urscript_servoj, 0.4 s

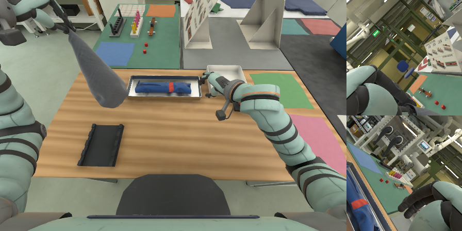R joints 29 37 -20 138 50 -88 55, 462 -117 991, 40 20 -89, 80 40 45, 36, tips 13 15 104, 18 64 105, 3 64 105. L joints 48 42 17 127 93 -122 58, 498 267 1177, 46 -15 -87, -83 27 -49, 0, tips 9 -32 105, 16 -42 105, 4 -41 105. Torso joints 240. Base. Head 0 52. Camera 134 0 1349, 51 0 -86, 0 -100 0
servoj([0.5051, 0.6460, -0.3430, 2.4024, 0.8790, -1.5396, 0.9565]) # right
rq_move(142) # right
set_thumb([0.013, 0.015, 0.104]) # right
set_index([0.018, 0.064, 0.105]) # right
set_middle([0.003, 0.064, 0.105]) # right
servoj([0.8454, 0.7346, 0.2915, 2.2124, 1.6255, -2.1322, 1.0086]) # left
rq_move(255) # left
set_thumb([0.009, -0.032, 0.105]) # left
set_index([0.016, -0.042, 0.105]) # left
set_middle([0.004, -0.041, 0.105]) # left
set_torso([0.240])
set_base([0.000, 0.000, 0.0000])
set_head([-0.0005, 0.8999])

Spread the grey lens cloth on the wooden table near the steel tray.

servoj([0.4526, 0.6683, -0.3236, 2.4303, 0.8586, -1.4306, 0.8809]) # right
rq_move(141) # right
set_middle([0.003, 0.063, 0.105]) # right
servoj([0.8989, 0.7002, 0.2475, 2.2126, 1.7143, -2.0944, 0.9630]) # left
set_thumb([0.015, -0.053, 0.097]) # left
set_index([0.016, -0.027, 0.099]) # left
set_middle([0.004, -0.035, 0.102]) # left
